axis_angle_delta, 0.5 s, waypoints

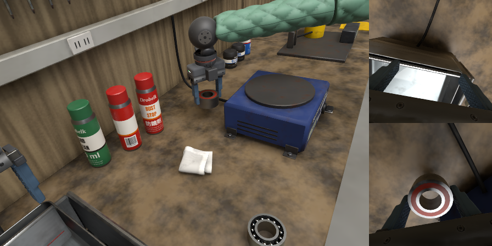R 923 -322 84, 0 0 -100, -50 -87 0, 72. L 863 300 235, 0 0 -100, 0 -100 0, 110. Camera 532 287 499, 52 -63 -58, -81 -57 -11

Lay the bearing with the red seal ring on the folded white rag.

right position: -3.8 15.1 0.2; rotation: -0.07 0.96 0.27 0.1; gripper: 6.1
left position: 0.0 0.1 -0.1; rotation: -0.61 0.79 -0.02 0.1
